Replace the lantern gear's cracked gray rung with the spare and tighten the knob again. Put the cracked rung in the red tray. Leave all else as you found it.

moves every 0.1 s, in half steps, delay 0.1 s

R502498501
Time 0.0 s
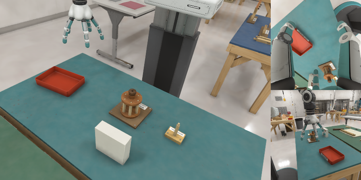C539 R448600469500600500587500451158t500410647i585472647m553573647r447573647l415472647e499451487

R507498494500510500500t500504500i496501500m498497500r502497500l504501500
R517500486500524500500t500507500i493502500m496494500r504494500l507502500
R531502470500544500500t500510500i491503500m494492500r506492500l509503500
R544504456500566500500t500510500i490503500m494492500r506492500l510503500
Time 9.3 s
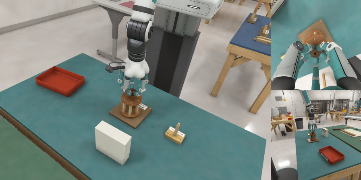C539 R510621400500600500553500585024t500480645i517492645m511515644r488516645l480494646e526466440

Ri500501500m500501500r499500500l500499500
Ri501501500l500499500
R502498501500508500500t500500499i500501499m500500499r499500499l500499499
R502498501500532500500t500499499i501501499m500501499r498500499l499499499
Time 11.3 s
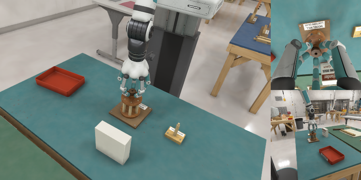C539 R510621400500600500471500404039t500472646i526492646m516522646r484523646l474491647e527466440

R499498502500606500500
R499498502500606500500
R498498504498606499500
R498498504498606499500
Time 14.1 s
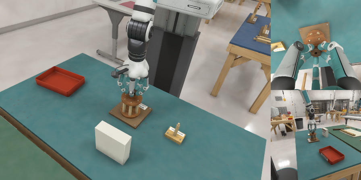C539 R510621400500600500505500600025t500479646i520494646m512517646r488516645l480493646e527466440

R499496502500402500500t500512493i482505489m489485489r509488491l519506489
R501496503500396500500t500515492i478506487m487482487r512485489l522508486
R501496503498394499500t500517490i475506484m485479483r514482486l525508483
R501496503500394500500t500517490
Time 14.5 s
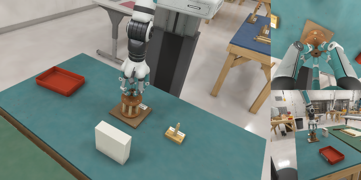C539 R510621400500600500438500578024t500480645i520494645m512517645r488516644l481494646e527466440

R499496502500394500500
R499496502501394498500
R501496503500394500500
R501496503500394500500
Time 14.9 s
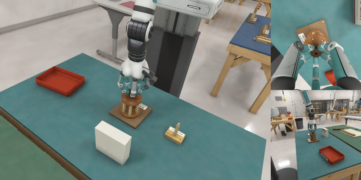C539 R510621400500600500402500520024t500480645i520494645m512517645r488516644l481494645e527466440

R501496503500394500500
R501496503500394500500t500517490i474505484m484478483l526508483
R501496503500394500500
R501496503500394500500
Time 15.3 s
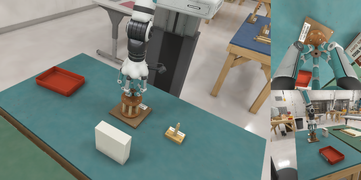C539 R510621400500600500423500437024t500480645i520495645m512517645r488516644l481494645e527466440

R501496503500394500500
R501496503500394500500
R501496503500394500500
R503496503500394500500
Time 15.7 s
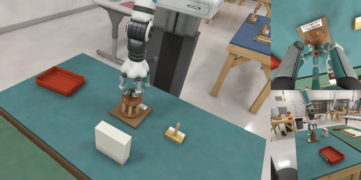C539 R510621400500600500490500400024t500480645i520494645m512517645r488515644l480494645e527466440

R503496503500394500500
R500496504500394500500
R500496504500394500500i475504484m485479484r516483486
R500496504500394500500
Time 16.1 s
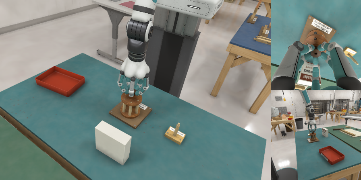C539 R510621400500600500556500417024t500480645i520495645m511517645r488515644l480494646e527466440

R500496504500394500500
R500496504502394501500
R500494504502394501500
R500494504500394500500
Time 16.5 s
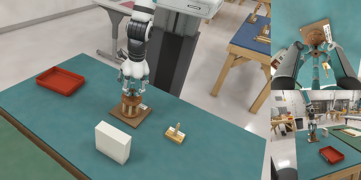C539 R510621400500600500600500492024t500480645i520494645m512516645r488515644l480494646e527466440

R500496504500394500500
R500496504500394500500
R500494504500404500500
R500496504500418500500
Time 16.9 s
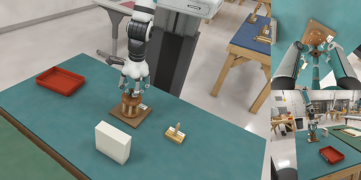C539 R510621400500600500582500557024t500480645i520494645m512516645r488515644l480494646e527466440

R500496504500446500500
R500494504500478500500
Ri475503484r514484487l526508482
hold
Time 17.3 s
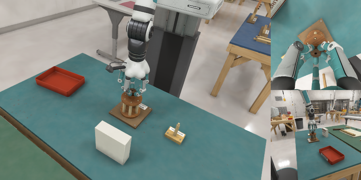C539 R510621400500600500552500585024t500480645i520494645m512516645r489515644l480494646e527466440

Rt500516491i477504486m486481485r513485488l524507484
Rt500507496i489502494m493491494r506493495l512504494
R498496504500506500500t500500499i500501500m499500500r500500501l500500501
Rt500499500i501500500m500501500r500501500l499500500
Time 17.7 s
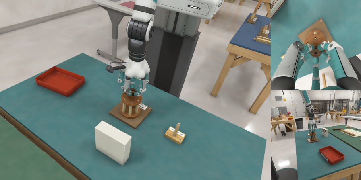C539 R510621400500600500552500585025t500479645i520493645m512516645r488515644l480493646e527466440

Rm500501500r500501500
Ri500500499r500501499l500500499
R499498502500502500500t500499499i501500499m501501499r499501499l499500499
R501498503500522500500t500497499i503499499m502503499r498503499l498499499
R501498503500552500500i503499500l497499499
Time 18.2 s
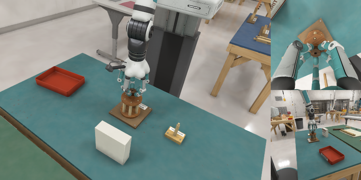C539 R510621400500600500555500584029t500477646i522493645m513518646r487517645l478493646e527466440

R499498502500578500500i501500500m501502500r499501500l498499500
R499498502500596500500l499500500
R499498502500604500500t500499501i501500501m501501501r500501501l499500501
R499498502498606499500t500498501i502499501m501502501r499502502l498499501
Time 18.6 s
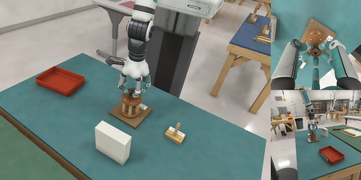C539 R510621400500600500590500545034t500474645i524492645m515520645r486519644l475492645e527466440

R499498502498606499500t500498501i502499501m501502501r498503502
R498498504500606500500i502499501
R499498502500606500500t500499501m501501501
R499498502500606500500
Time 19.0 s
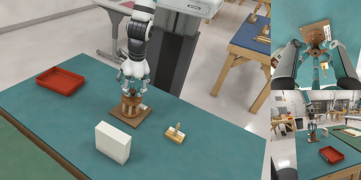C539 R510621400500600500591500459039t500472646i526492646m516522646r484522646l474491646e527466441

R501498503500606500500
R501498503500604500500
R499498502500604500500
R498498504498606499500
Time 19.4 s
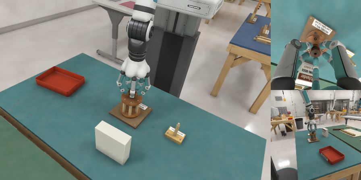C539 R510621400500600500544500410040t500472647i526491646m517523647r484522646l474491646e527466440

R498498504498606499500
R499498502500606500500r500501500
R499498502500606500500
R499498502500606500500
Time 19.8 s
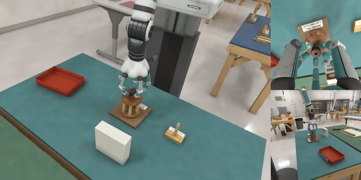C539 R510621400500600500467500406040t500472647i526491646m517523647r484522646l474491646e527466441

R498498504500606500500
R499498502498606499500
R501498503498606499500
R499498502500606500500
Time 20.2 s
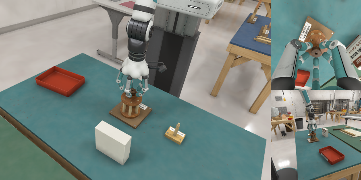C539 R510621400500600500406500466041t500472647i526491646m517523647r484523646l474491646e527466441

R499498502500606500500
R499498502500606500500
R500498504500606500500
R498498504500606500500
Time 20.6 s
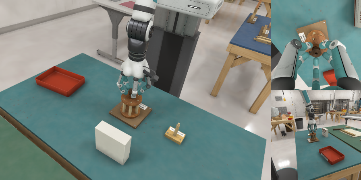C539 R510621400500600500410500543041t500472647i526491646m517523647r484523646l474491646e527466440

R499498502500606500500
R499498502500606500500
R501498503499606502500
R499498502499600502500
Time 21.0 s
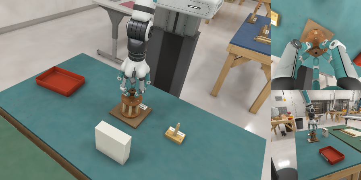C539 R510621400500600501458499591041t500472647i526491646m517523647r484523646l474491646e527466440

R499498502498586499500
R498498504498562499500
R498498504500530500500
R501498503500508500500
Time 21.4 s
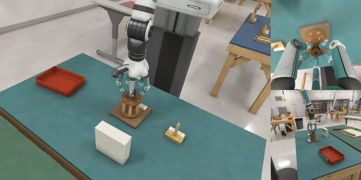C539 R510621400500600500522500597041t500472647i526491646m517523647r484523646l474491646e527466441

hold
hold
R499498502500496500500t500503500i498501500m498497500r501498500l502501500
R499498502500494500500t500505500i496501500m497496500r502496500l504502500
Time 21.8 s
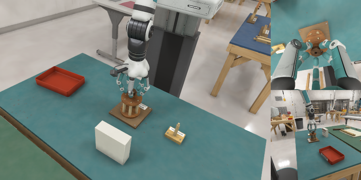C539 R510621400500600500523500597041t500472647i526491646m517523647r484523646l474491646e527466441

Rt500505500m497496500
Rt500505500i496501500m497496500r502496500l504501500
Rt500501500i499500500m499499500r501500500l501500500
R498498504500494500500t500507497i491503496m494492495r505493496l509503496
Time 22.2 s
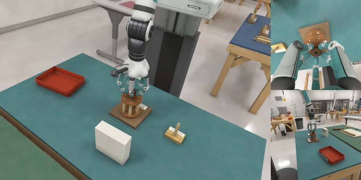C539 R510621400500600500521500598030t500477647i523493647m514518647r486519646l478493646e527466441

R498498504500470500500t500512493i484505491m490486490r510487491l515505491
R499498502500440500500t500510495i488504493m493489493r507490494l512504494
R501498503500416500500t500511494i487504493m493489493r508490494l512504493
R501496503500402500500t500514492i483506490m490485490r510486490l516505490
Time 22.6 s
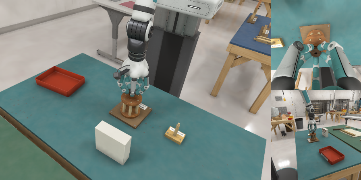C539 R510621400500600500498500600026t500478646i520493645m511517645r488517645l481494645e527466440

R501496503500396500500t500517490i478507486m487481486r513482487l521506487
R501496503500394500500t500520487i474508482m485477482r515478483l525508483
R500496504500394500500t500521487i473508482m484476481r516477482l526508483
R501496503500394500500t500521487i472509481m484475480r516476481l526508482
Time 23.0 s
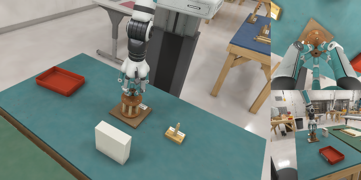C539 R510621400500600500424500564025t500479645i519494645m511517645r489517644l482495644e527466440

R501496503500394500500t500522487i472509480m483475479r516475480l527507481
R501496503501394498500
R501496503501394498500t500521487r515475480
R500496504500394500500i473509481m484475480
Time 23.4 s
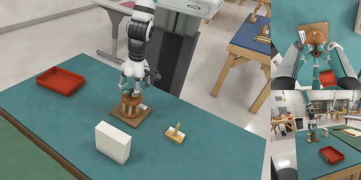C539 R510621400500600500400500501024t500480645i519494644m511517645r489517644l482495644e527466440

R500496504500394500500
R501496503500394500500
R501496503500394500500
R501496503500394500500
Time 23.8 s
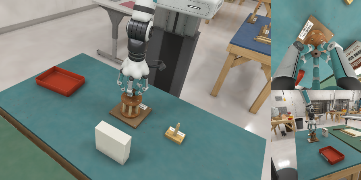C539 R510621400500600500429500430024t500480645i519494644m511517645r489517644l481495644e527466440

R501496503501394498500
R501496503501394498500
R500496504500394500500m486475480r515475480
R500496504500394500500
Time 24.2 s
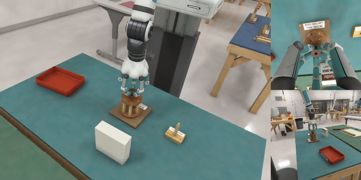C539 R510621400500600500510500400024t500480645i519494644m511516645r489517644l481494644e527466441

R501496503500394500500
R500494504500394500500
R500494504500394500500
R500496504500394500500
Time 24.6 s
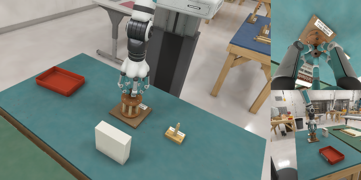C539 R510621400500600500571500430024t500480645i519494644m511516645r489517644l481494644e527466441

R500494504500394500500
R500494504500394500500
R501494503500394500500
R500494504500394500500i474510482m486475481r514474480
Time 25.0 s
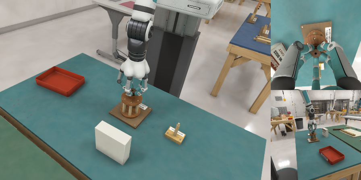C539 R510621400500600500600500501024t500479645i519493644m511516644r489517644l481494644e527466441

R500492504500394500500
R501490503500404500500
R501490503500418500500
R501490503500446500500
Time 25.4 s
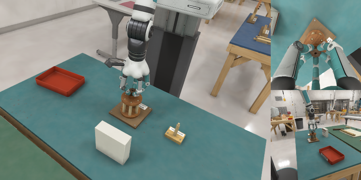C539 R510621400500600500566500575024t500479645i519493645m511516645r488516644l481494644e527466441

R501490503500476500500
hold
hold
R499490502500504500500t500515492i482507489m491483489r510483489l519506489
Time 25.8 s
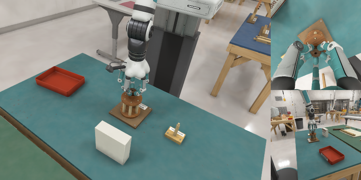C539 R510621400500600500552500586024t500479645i519493645m511516645r488516644l482494644e527466441

R499490502500506500500t500504498i495502498m498496498r503496498l505502498
R501490503500506500500t500499500i501500500m500501500r499500500l500499500
Rr499500500
Rt500500499m500500499r499500499l500500499
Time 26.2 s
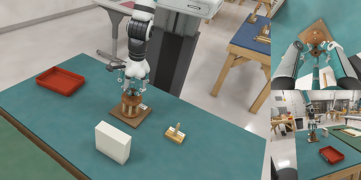C539 R510620400500600500554500584028t500477646i521492646m512517645r488517645l480493645e527465441

R498496504498506499500t500500499i500501499m500500499r500501499l499500499
R498498504498530499500t500498499i502500499m502502499r498503499l497499499
R499498502500560500500m502503500r498502500
R499498502500584500500t500498500i502500499m501502500r499501500l498499500
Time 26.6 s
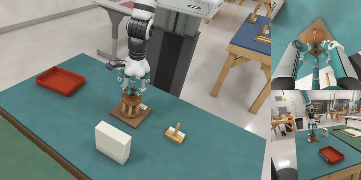C539 R510620400500600500562500579030t500476646i522492645m513518645r487518644l479493645e527465441

R499498502500598500500i502500500m502502501r499501501l498500501
R499498502500604500500t500498501i503500501m502503501r499502502l497499502
R499498502500606500500t500498501i503499502m502503502r498503502l497499502
R499500502500606500500t500498501m502503501l497499501
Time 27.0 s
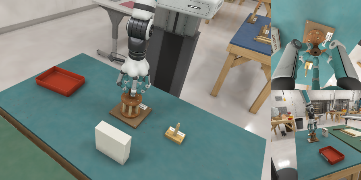C539 R510620400500600500598500521035t500474646i525492645m515520645r485520645l476492645e527465441

R499500502500606500500r499502501
R499498502500606500500
R498498504498606499500t500499500
R498498504498606499500
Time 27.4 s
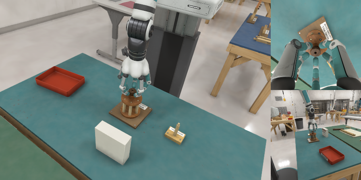C539 R510620400500600501584500445040t500472646i527491647m516523646r484522646l473491646e527465441

R501498503500606500500i501500500
R501498503500606500500
R499498502500606500500
R499498502500606500500
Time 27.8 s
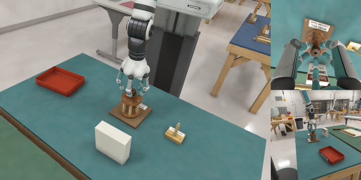C539 R510620400500600500510500400041t500471646i527491647m517523646r483523647l473491646e527465441

R499500502500606500500
R499500502500606500500
R498498504500606500500
R498498504498606499500
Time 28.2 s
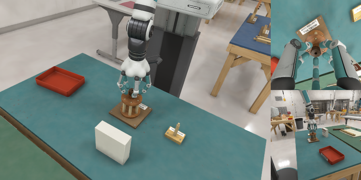C539 R510620400500600500436500423041t500471646i528491647m517523646r483523647l473491646e527466441

R499498502498606499500
R501498503500606500500
R501498503500606500500
R499498502500606500500
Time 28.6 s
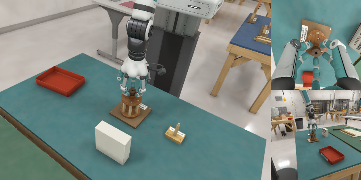C539 R510620400500600500400500491041t500471646i528491647m517523646r483523647l473491646e527465441

R498498504500606500500
R498500504500606500500
R499500502500606500500
R499498502500604500500
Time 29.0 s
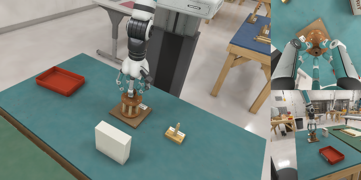C539 R510620400500600500418500557041t500471646i528491647m517523646r483523647l473491646e527466441

R501498503499604502500
R501498503499606502500
R499498502498596499500
R499498502498582499500
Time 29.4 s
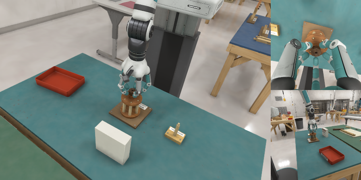C539 R510620400500600500482500598041t500471646i528491647m517523646r483523647l473491646e527466441

R498500504500554500500
R499498502500522500500
R499498502
R499498502500500500500
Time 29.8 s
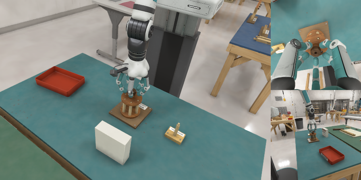C539 R510620400500600500524500597041t500471646i528491647m517523646r483523647l473491646e527466441

hold
Ri499500500r500499500
R501498503500498500500t500504500i496501500m498497500r502497500l503501500
R501498503500494500500t500505500i495502500r503496500l504501500
Ri495502500r503496500
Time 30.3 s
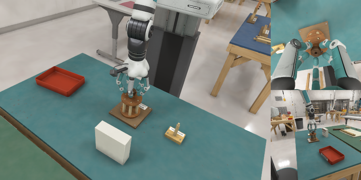C539 R510620400500600500522500597038t500473646i526491647m516522646r484521647l474491646e527466441

R498498504t500505500i495502500m498497500r503496500l504502500
Rm498497500l504502500
Rm498497500
R499498502500478500500t500505497i492503496m496495497r505494496l506502497
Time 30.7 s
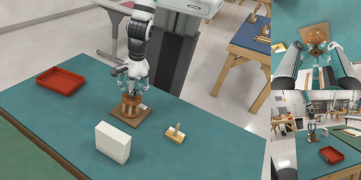C539 R510620400500600500521500598029t500478647i522493647m514519646r487517647l478493647e527466441

R499498502500448500500t500512493i482506490m491487491r511486490l516505491
R501498503500422500500t500514492i479506487m489484489r512483488l519506488
R501498503500404500500i480505488m491486490r511485489l517506489
R499496502500396500500t500514492i477505486m489483489r513483487l520507488
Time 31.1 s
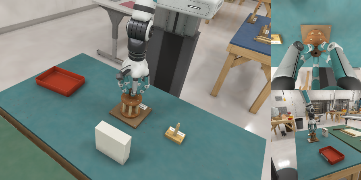C539 R510621400500600500487500599025t500479645i520495646m512517645r488516645l480493645e527466441

R499496502500394500500t500515492i476505486m488483488r514482487l520507488
R501496503498394499500t500516491i475506484m487482487r514481485l522507486
R501496503498394499500
R501496503500394500500i475505484
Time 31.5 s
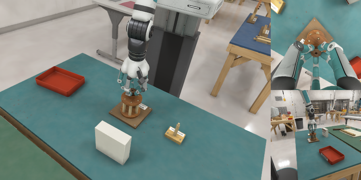C539 R510621400500600500421500561024t500480645i520495646m512517645r489516645l481494645e527466441

R501496503500394500500
R501496503500394500500
R501496503500394500500
R501496503500394500500
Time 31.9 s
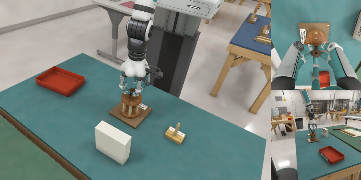C539 R510621400500600500401500487024t500480645i520495646m512517645r488515645l481494645e527466441

R501496503500394500500
R501496503502394501500
R501496503502394501500
R503496503501394498500i475504485r515482486l521508487
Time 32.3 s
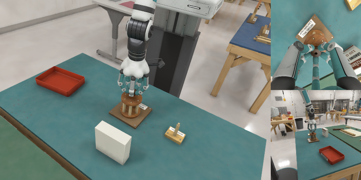C539 R510621400499600500448500415024t500480645i520495646m512517645r488515645l480493645e527466441

R503496503501394498500
R502496505500394500500
R502496505500394500500
R502496505500394500500
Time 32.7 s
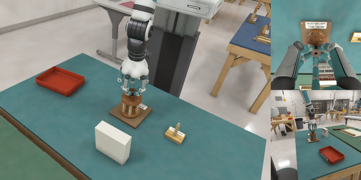C539 R510621400500600500514500401024t500480645i520495646m512517645r488515645l480494645e527466441

R500496504500394500500
R500496504500394500500i476503485m488483488
R500496504500394500500
R500496504500394500500
